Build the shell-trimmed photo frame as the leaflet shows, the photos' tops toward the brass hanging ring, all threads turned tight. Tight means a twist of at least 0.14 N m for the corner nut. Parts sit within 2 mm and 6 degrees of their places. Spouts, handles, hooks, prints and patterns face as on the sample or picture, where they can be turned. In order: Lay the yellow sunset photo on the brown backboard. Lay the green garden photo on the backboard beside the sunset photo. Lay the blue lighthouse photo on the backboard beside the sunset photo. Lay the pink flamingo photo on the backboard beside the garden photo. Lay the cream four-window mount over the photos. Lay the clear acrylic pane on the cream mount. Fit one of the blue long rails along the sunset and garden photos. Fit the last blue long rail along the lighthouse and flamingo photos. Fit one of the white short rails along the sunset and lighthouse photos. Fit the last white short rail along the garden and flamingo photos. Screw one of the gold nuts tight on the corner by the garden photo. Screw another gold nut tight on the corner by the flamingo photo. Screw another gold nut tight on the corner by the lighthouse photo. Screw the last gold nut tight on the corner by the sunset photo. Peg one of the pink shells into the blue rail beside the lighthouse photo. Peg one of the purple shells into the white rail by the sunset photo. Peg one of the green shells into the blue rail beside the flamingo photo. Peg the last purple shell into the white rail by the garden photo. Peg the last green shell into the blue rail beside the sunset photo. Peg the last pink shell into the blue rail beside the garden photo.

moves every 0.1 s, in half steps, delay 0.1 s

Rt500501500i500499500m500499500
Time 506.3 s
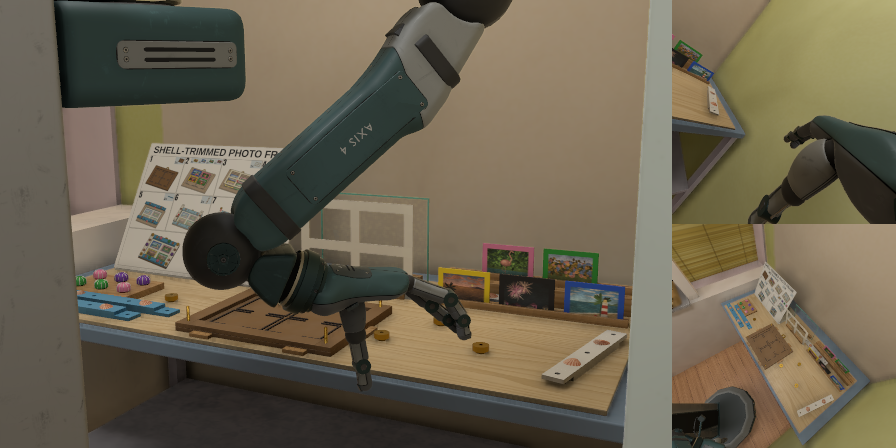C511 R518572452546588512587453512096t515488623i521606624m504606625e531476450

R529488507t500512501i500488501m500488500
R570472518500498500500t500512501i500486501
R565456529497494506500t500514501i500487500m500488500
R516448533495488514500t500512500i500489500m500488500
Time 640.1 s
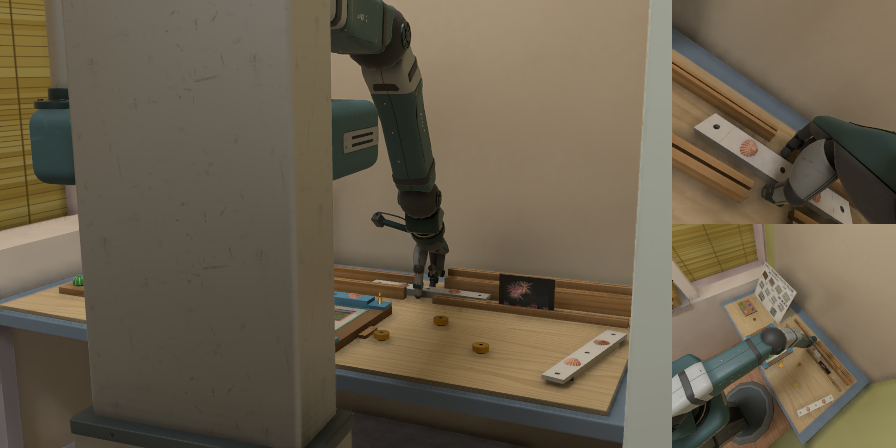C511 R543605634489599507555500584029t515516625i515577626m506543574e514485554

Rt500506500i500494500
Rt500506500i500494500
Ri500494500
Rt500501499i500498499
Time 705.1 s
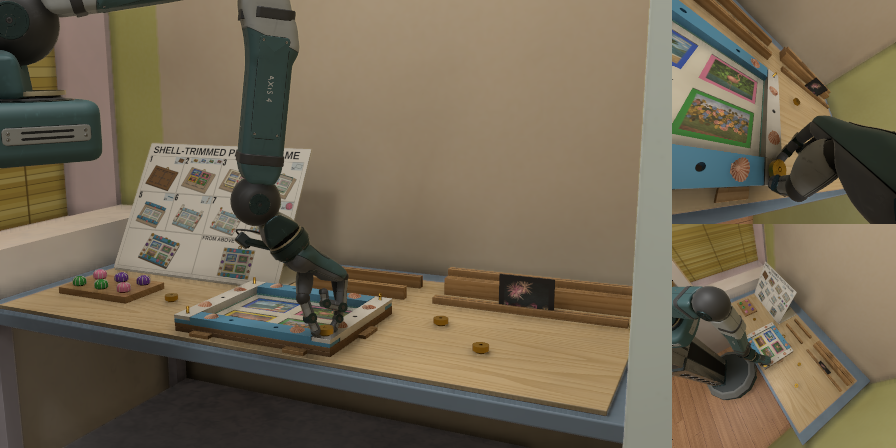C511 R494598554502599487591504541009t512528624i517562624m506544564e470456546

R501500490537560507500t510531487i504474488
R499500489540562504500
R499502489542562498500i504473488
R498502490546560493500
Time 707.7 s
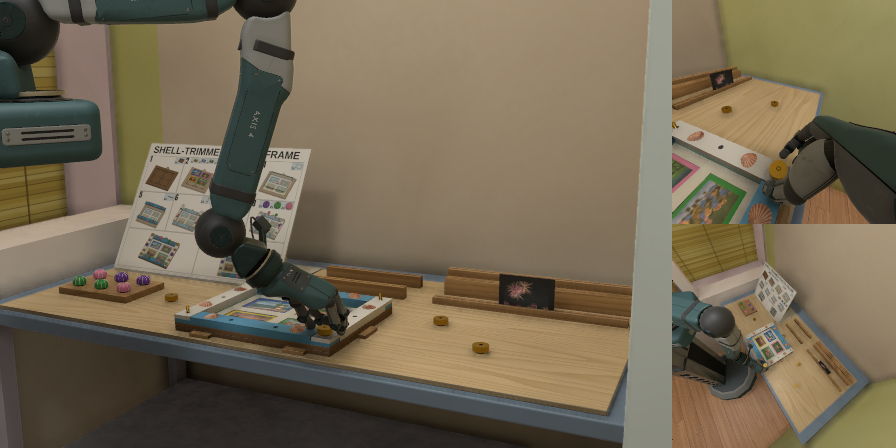C511 R493597553522584550589503455023t516520624i515573625m506543574e473468540

R507438501497498500500
R531458501486486498500
R557484503473476497500
R572502503467468497500
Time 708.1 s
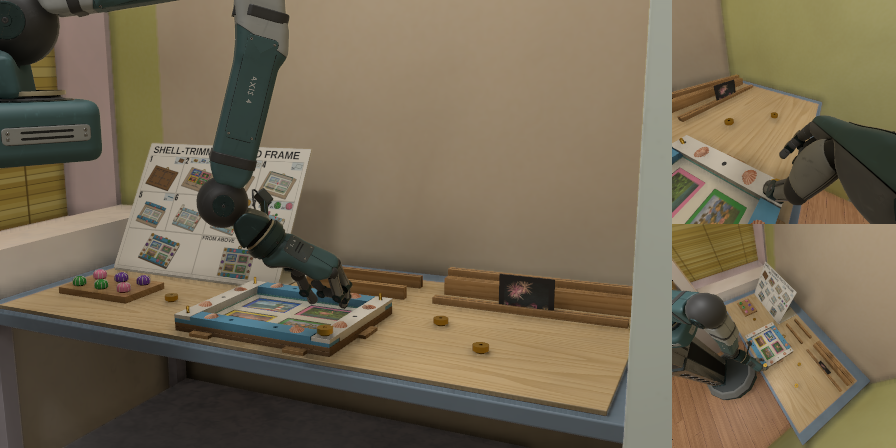C511 R497586553520587546592500461023t515520624i515573625m506543574e471454539

R577506502464466498500
R577508502463466496500
R575510500463464496500
R575512500463464496500
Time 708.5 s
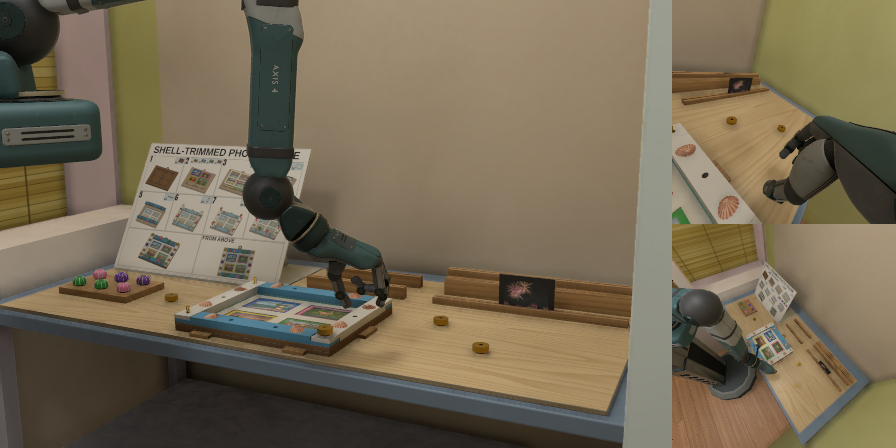C511 R511587553514595529598491482023t515520624i515573625m506543574e470453539

R575512500466464496500
R575510500466466496500
R574510502466464496500
R574512502466464496500
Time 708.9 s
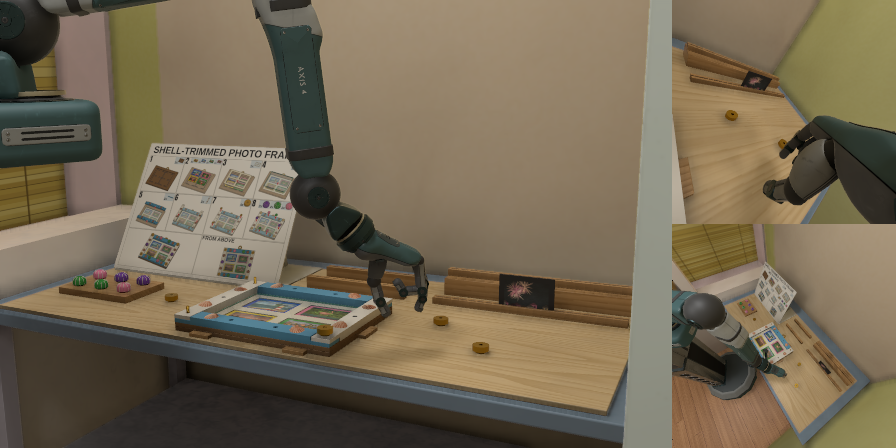C511 R528590552512599504598488513023t515520624i515573625m506543574e472458539

R574512502466464496500
R572512501466462496500
R571512502466462496500
R570514503467464495500
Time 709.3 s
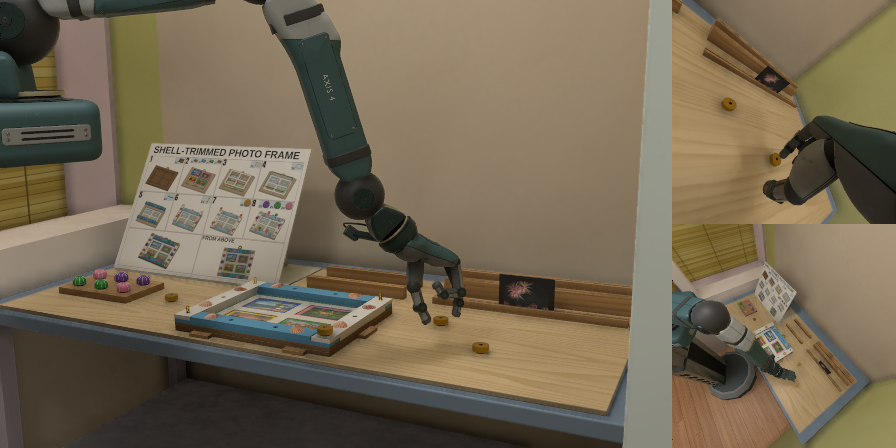C511 R544593551515597483591493541023t515520624i515573625m506543574e473465539

R564516501471468496500
R544528502480478498500
R521536500489488498500
R507528501
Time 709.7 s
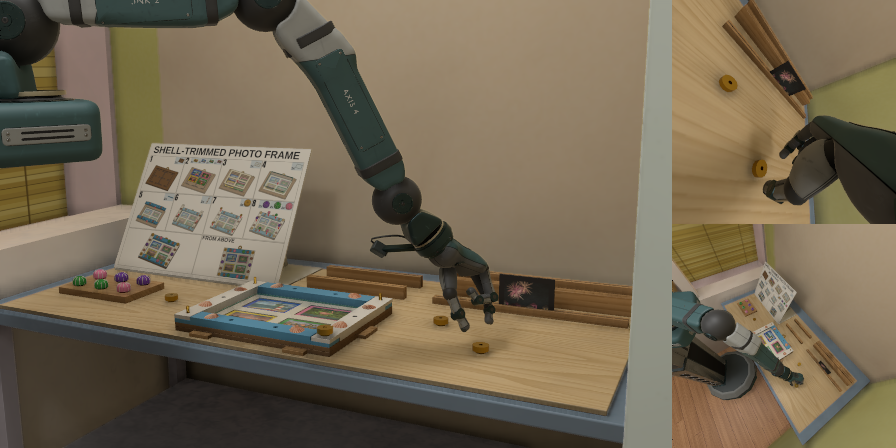C511 R555596551521593470581500558023t515520624i515573625m506543574e474473539

hold
R500500500
R497500500500500500500
R500502500
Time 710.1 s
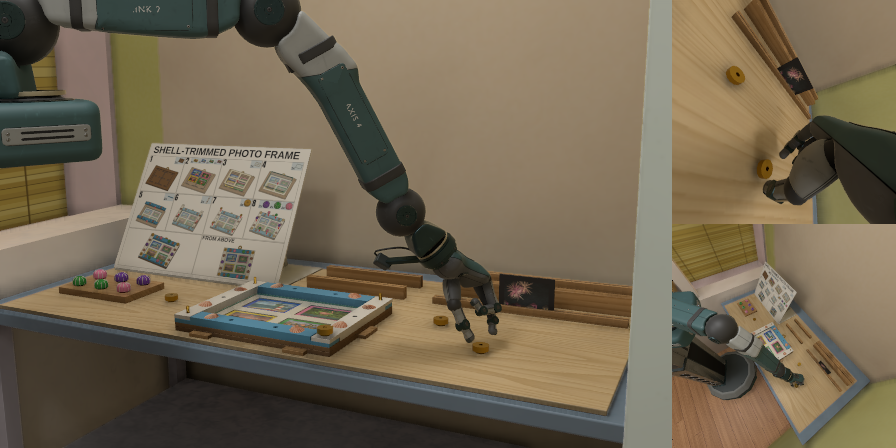C511 R555600551523592469580500560023t515520624i515573625m506543574e474477539

R500512500
R500522500
R497528500
R500524500
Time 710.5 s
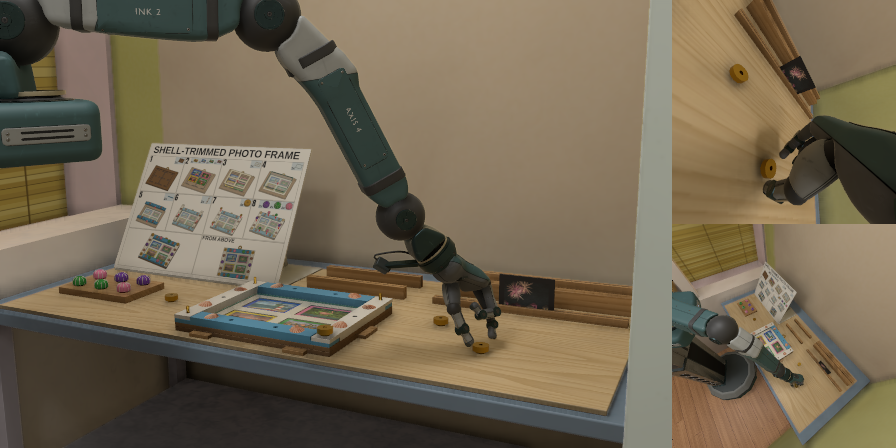C511 R555603551523592469580500560023t515520624i515573625m506543574e475480539

R500516500
hold
hold
Rt500505500i499496500
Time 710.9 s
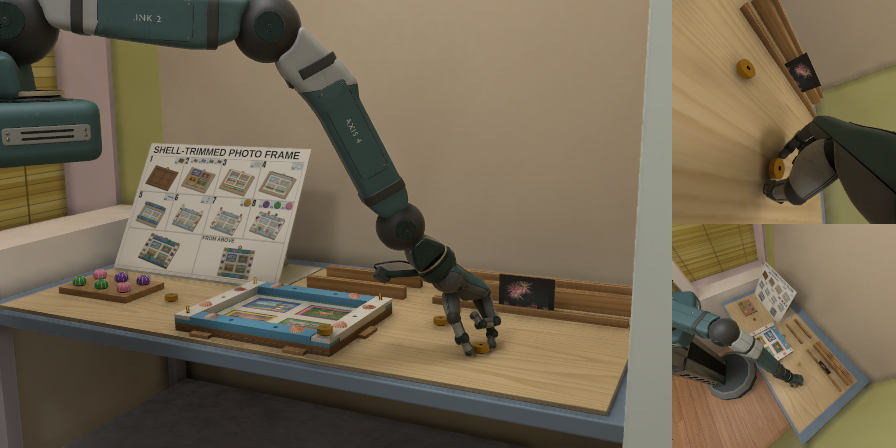C511 R556606551523592469580500560023t515520624i515573625m506543574e475482539

hold
Rt500505500i500495500
Rt500505500i500494500
R500502500t500505500
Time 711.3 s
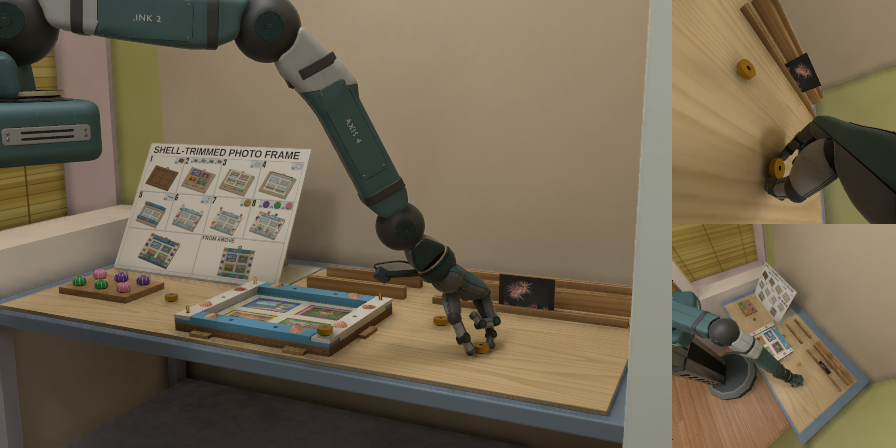C511 R556605551523592469580500560015t515525625i515568626m506543574e475482539

Rt500505500i500494500
Rt501505500i501493500
Rt501501499i501497499
Rt501505498i502492497m500500499
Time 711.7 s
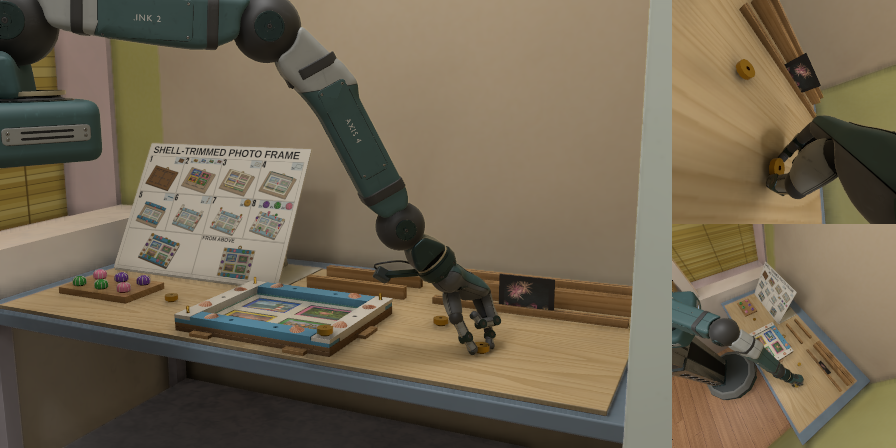C511 R556605551523592469580500560012t515528625i515566626m506543574e474482539

Rt501511497i502488496m500500497
Rt501514497i502485496
Rm500500497
Rm500500497
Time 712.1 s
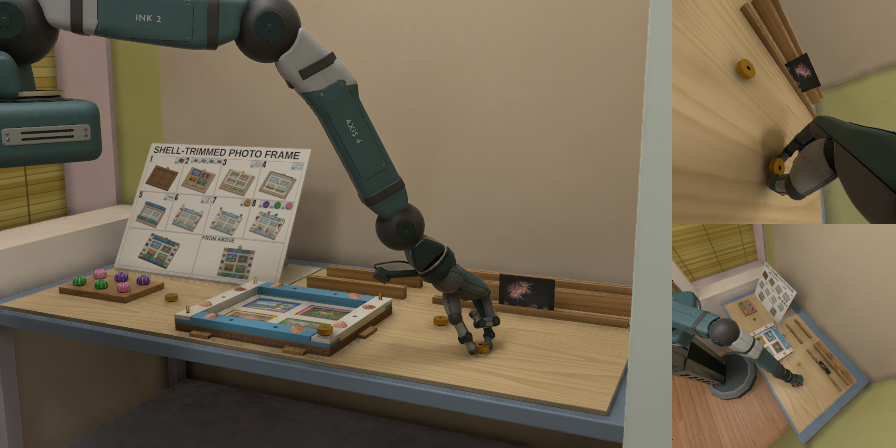C511 R555606551523592469580500560010t515529624i515565625m506543572e474482539

Rt501513496m500500497
Ri502487496m500500497
R500498500
R500480500m500500497
R495460506500498500500t501510497i502489497m500500497
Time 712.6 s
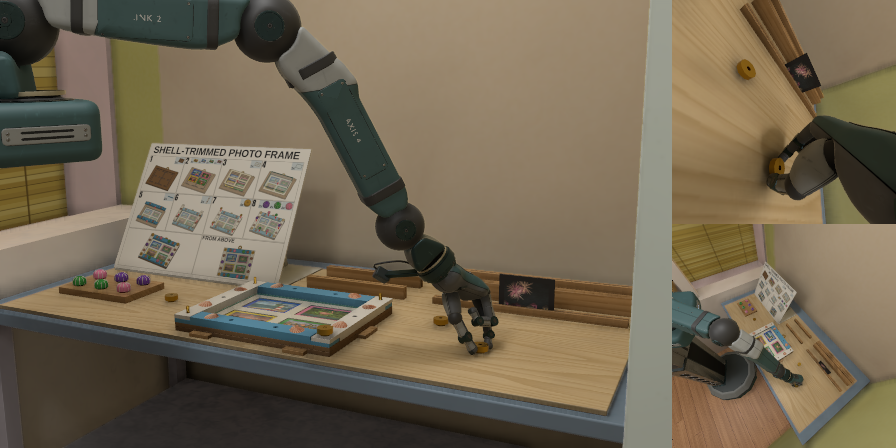C511 R555604551523592469580500560010t515529624i515565625m507544567e475481539

R474452535500492500500t500506498i501493498m500500497
R448460569500486500500t500505499i501494499m500501498
R431472594500482500500
R422478605500478500500t500507498i501493498m500501500
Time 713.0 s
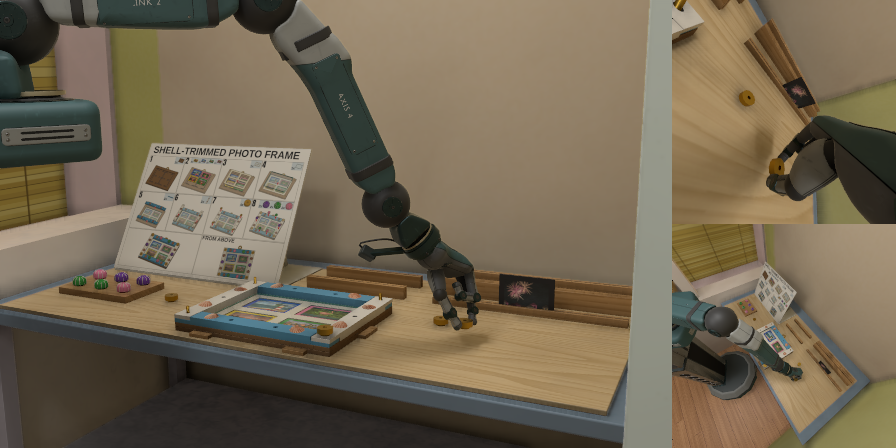C511 R546596563526592471575500566011t515528624i515565626m507544564e472469546

R418482609500476500500t500509498i501491497
R416482611500476500500t500510498i501490497
R418482609501476501500t501511497i502489497m500500499
R419482608500476503500t501513497i502488497
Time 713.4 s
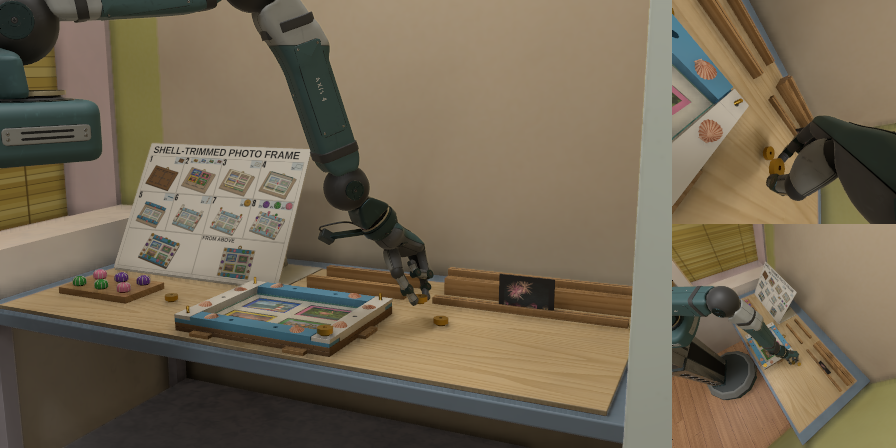C511 R532593583530592475564500577011t515529624i515564625m507545564e468463556

R431488594500478503500i502487496
R443496575501482501500
R467510546t501511497i502488497
R484520521501496501500t500507498i501492498
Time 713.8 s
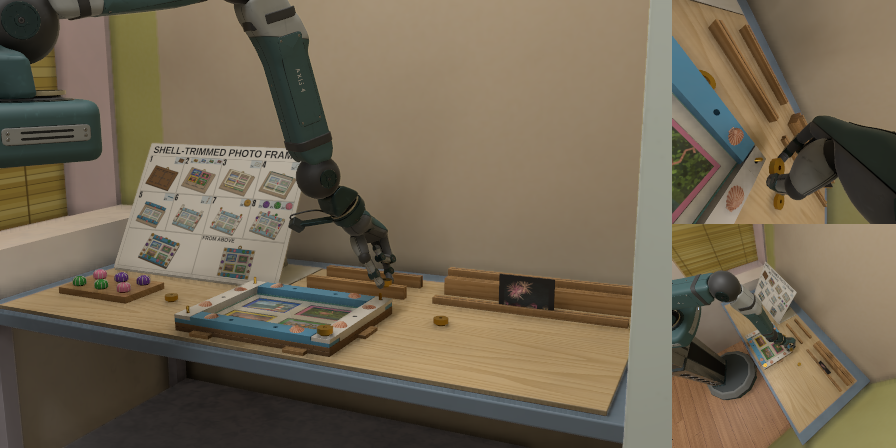C511 R519592601533592480553500585010t515529624i515564625m507545563e461460568

Rt500505499i500494499
R499506501m500500501
Rm500500502
Ri501494498
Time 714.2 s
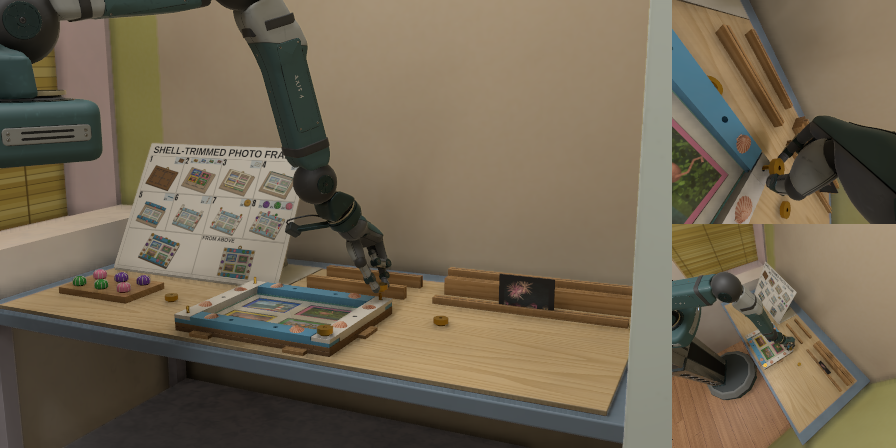C511 R518594601532592480552500585011t515528624i515565626m507545564e461462569

hold
R500500503
hold
R500504503
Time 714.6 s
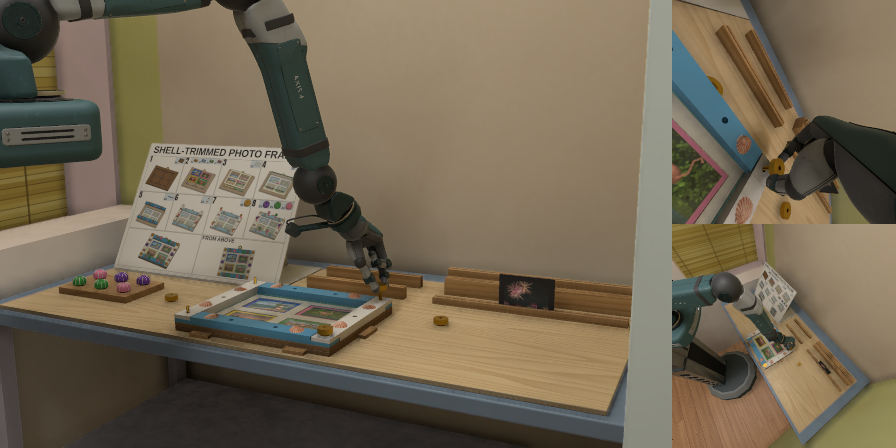C511 R518594602532593480552500585011t515528624i515565625m507545565e461462569

R501506501
R500508500
R500506500
R500506500
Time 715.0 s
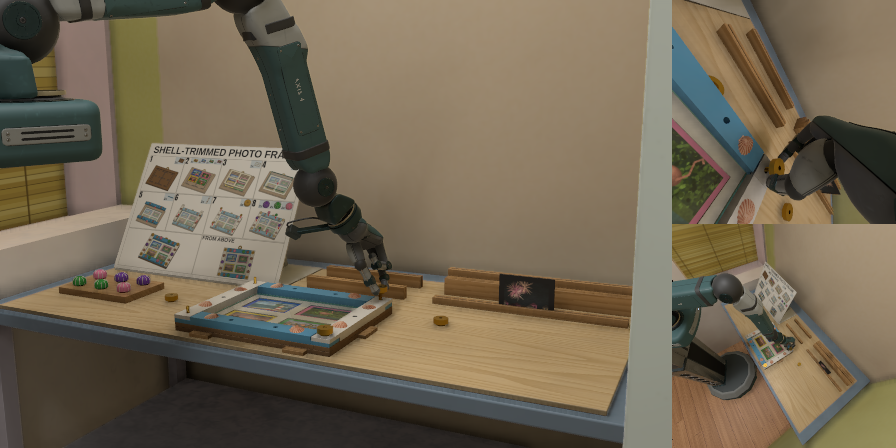C511 R518595602532593480552500585011t515528624i515565625m507545565e462463569

R500504500
hold
hold
R500504500
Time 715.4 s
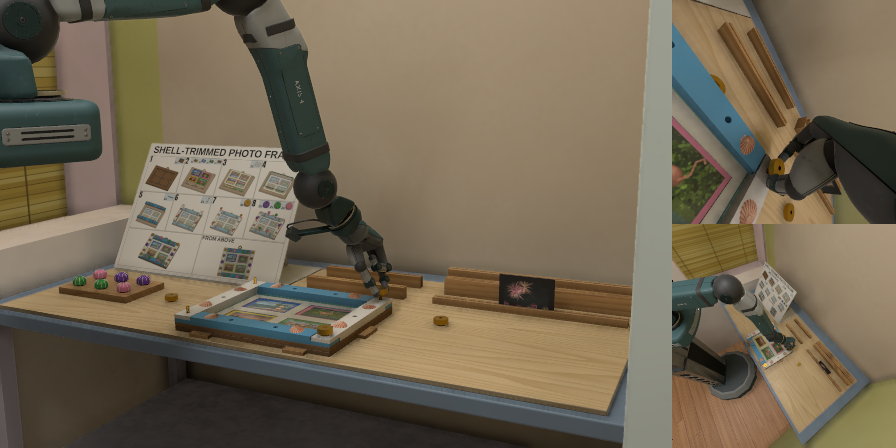C511 R518596602532593480552500585011t515528624i515565625m507545565e462464569

R500506500
R500506500
R500504500501504501500
R504502498512524516500
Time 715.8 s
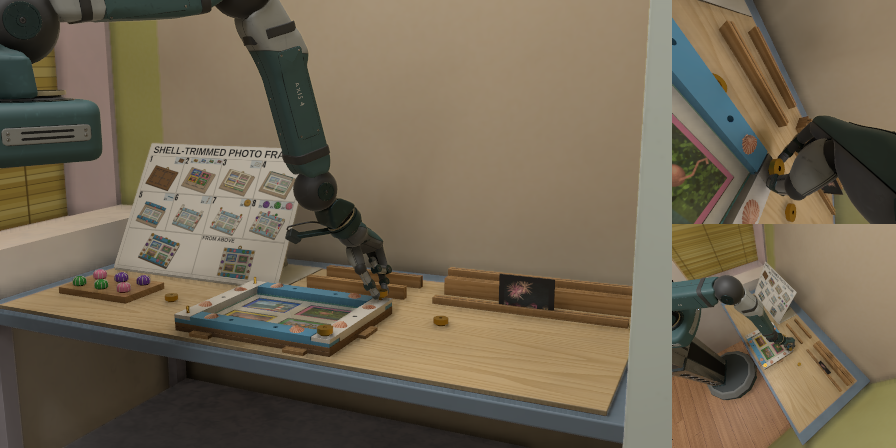C511 R518597602532593480552500585011t515528624i515564625m507545565e462464569

R508498497524546530500t501508498i501494499
R508498497531558534500t501507498i501495499
R507498495534562531500
R505500494537562525500
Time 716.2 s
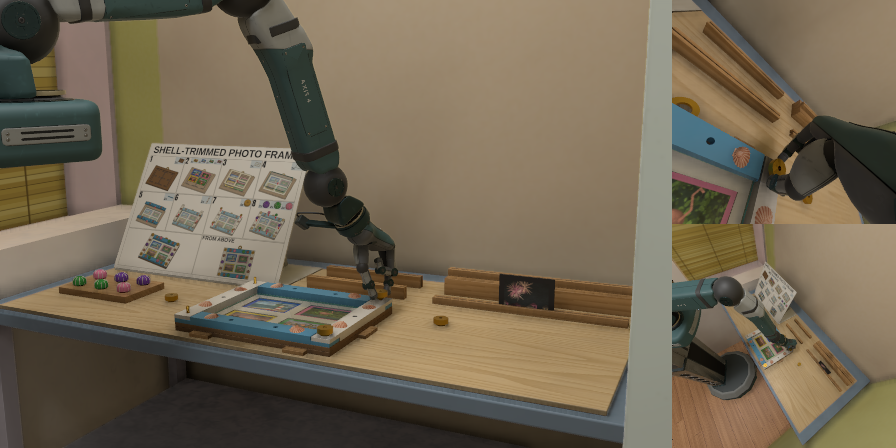C511 R518597602509599490577500564011t514528624i515564625m507545565e463464568

R504500493535558521500
R503500494523538513500i501494499
Rt502506499i500495499
hold
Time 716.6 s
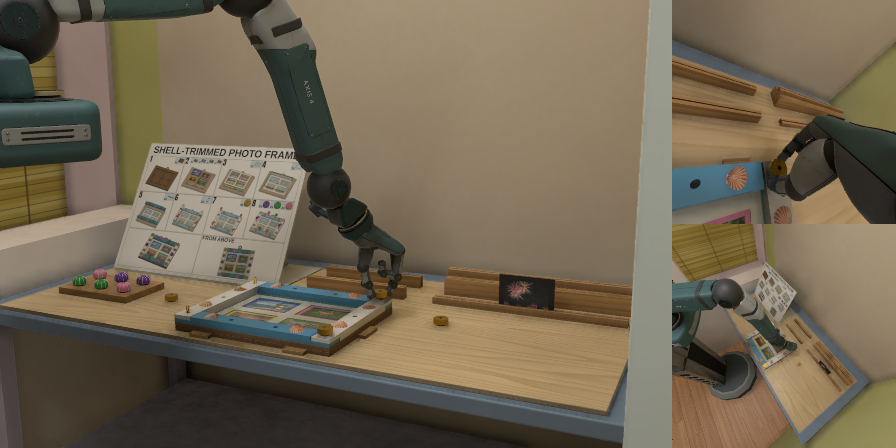C511 R519597601496599510594500535011t514528624i516564625m507545565e464464566

hold
R499498483494498503500t501503499i501497499
R495496466489494506500t499500500i501500500
R478496461485490508500t499497500i500502500
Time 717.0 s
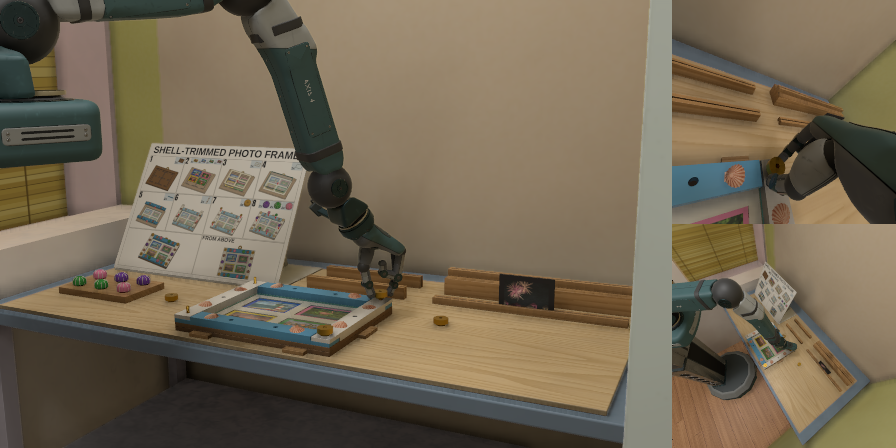C511 R519597599495600508593502536011t516529624i515566626m507545565e464464565

R460496472485486508500t499494500i500503500
R452496494485482508500t500491500i500507499m500499502
R454498515486478506500i500507499m500499505
R473498533490482505500m500499507
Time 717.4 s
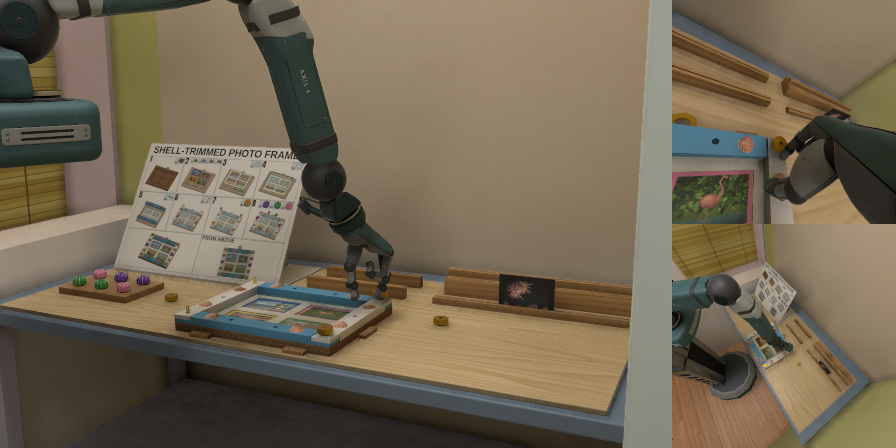C511 R510596595489599495588512547021t514521624i515571625m507544567e463459565

R497500543496488502500i501506500m499500506
R520500540
R537502528500500500500i500508501m500500502
R544500505500504500500i499509501
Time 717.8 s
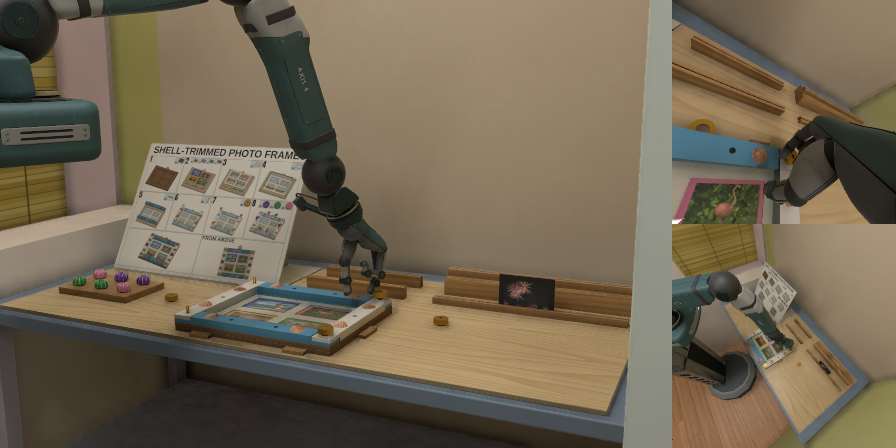C511 R511596602488599492585514551024t515520624i517574625m506544573e462461568

R539500484500508500500i499506501m500500501
R524500468500508500500i499502501
R505500462501508499500i499498500
R484500464i500495500
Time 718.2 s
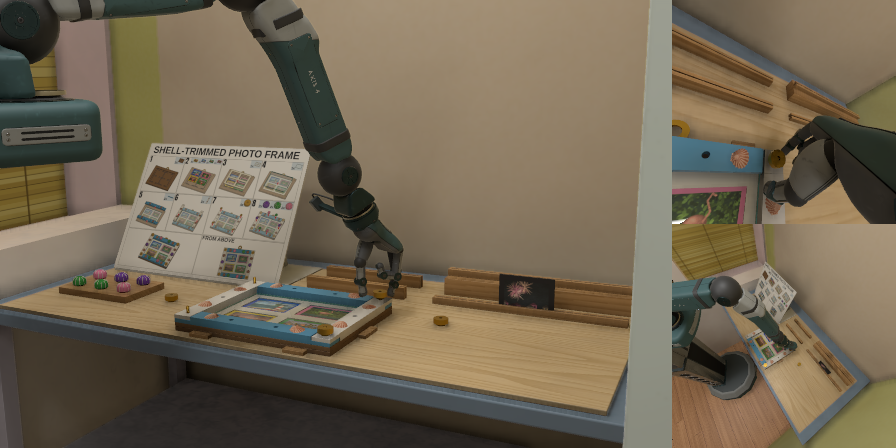C511 R517596597488599493587514547027t515519624i515579626m506544574e464462565

R467500473500502500500i500495500
R459500495499496501500
R461500516500494500500i500497500
R475502537500492500500
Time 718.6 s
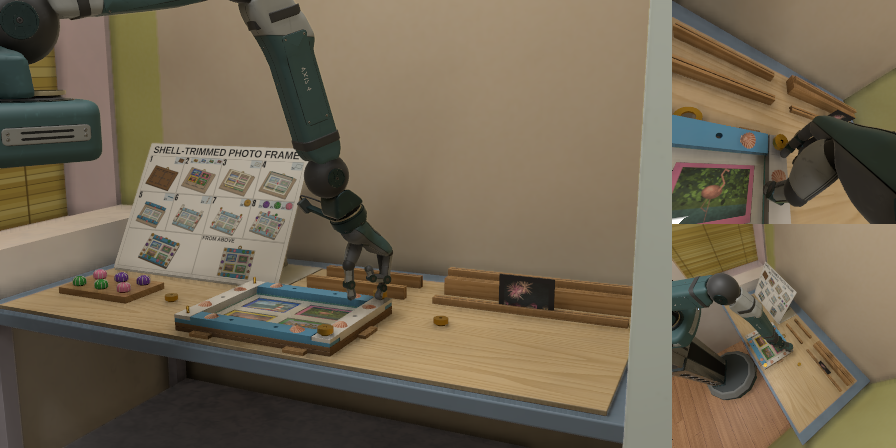C511 R509596595488599493587514548024t515519624i515574626m506544574e463459565

R497502545500492500500
R522502539
R537502525i500503500
R544500502500504500500i499505500
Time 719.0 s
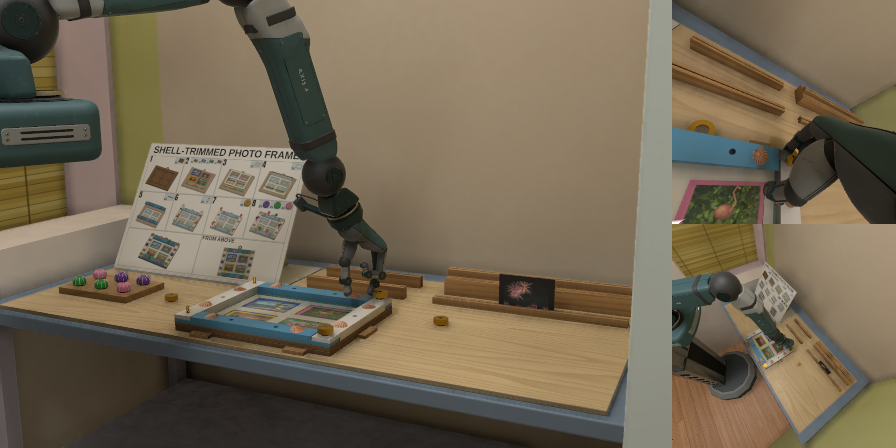C511 R512596602488599493585514551022t515519624i516570625m506544574e462461568

R540500482500508500500i499506500
R524500465500508500500
R502500459500506500500i499501500
R482500463500504500500
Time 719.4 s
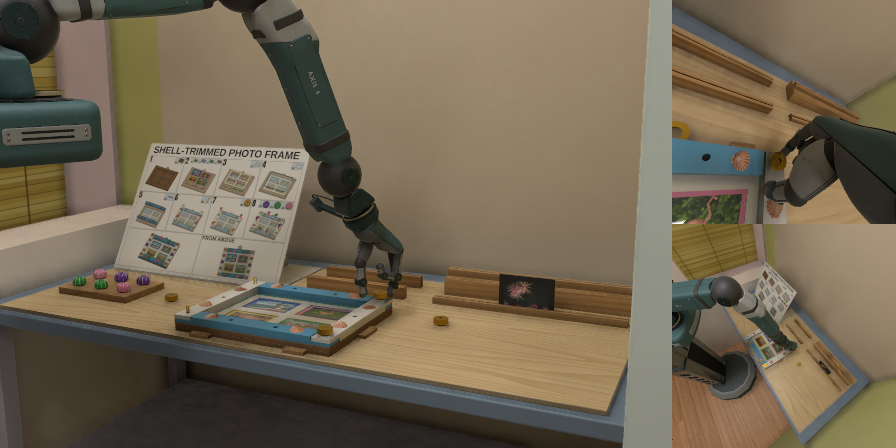C511 R517596597488599493587514547026t515520624i515578625m506544574e464462565

R467500473i500497500
R459502492500498500500i500496500
R457500515500494500500i501494500
R474500538500490500500
